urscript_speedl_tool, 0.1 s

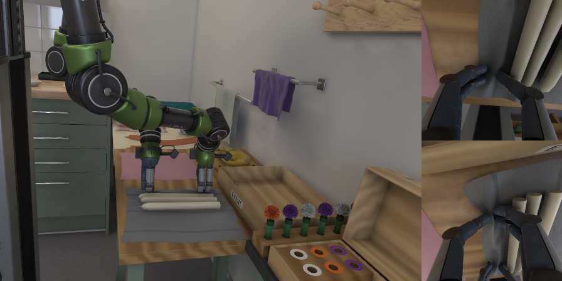R 15 441 958, 1 100 -4, 23 -4 -97, 3, tips 0 -9 142, 12 11 144, -12 11 144. L -145 439 923, -1 100 3, 23 3 -97, 15, tips 0 15 144, 12 -17 146, -12 -17 146. Camera 455, 3 28 96, 99 -10 0

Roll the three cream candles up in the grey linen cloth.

speedl(in_tool([0.003, 0.006, 0.009, 0.00, 0.00, 0.00]), a=5) # right
rq_move(254) # right
set_thumb([0.000, 0.000, 0.000]) # right
set_index([0.000, 0.000, 0.000]) # right
set_middle([0.000, 0.000, 0.000]) # right
speedl(in_tool([0.001, 0.006, -0.001, 0.00, 0.00, 0.00]), a=5) # left
rq_move(224) # left
set_thumb([0.000, -0.035, -0.013]) # left
set_index([0.000, 0.035, -0.017]) # left
set_middle([0.000, 0.026, -0.013]) # left
